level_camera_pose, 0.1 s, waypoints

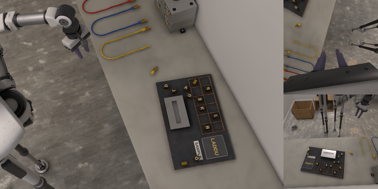R -264 1320 801, 15 98 -13, -62 -1 -78, 33. Camera 2444, -1 91 41, 100 1 0
R434830450515598487438499422033

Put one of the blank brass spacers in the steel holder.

R459831449528594479441500420033
